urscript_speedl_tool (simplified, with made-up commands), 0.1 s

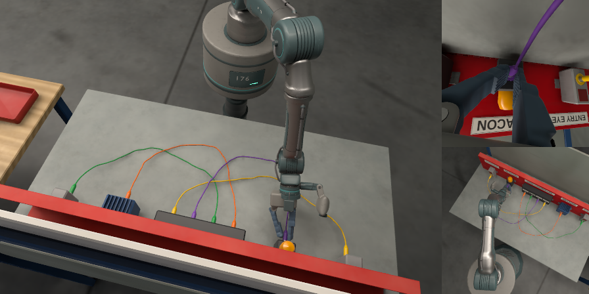R 243 990 237, 0 61 -79, 97 -20 -16, 12. Base. Camera 1917, 2 86 50, 100 -2 0

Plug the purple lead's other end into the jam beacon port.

speedl(in_tool([-0.005, 0.004, 0.004, 0.00, 0.00, 0.00]), a=5)
rq_move(160)
set_base([0.000, 0.000, 0.00])
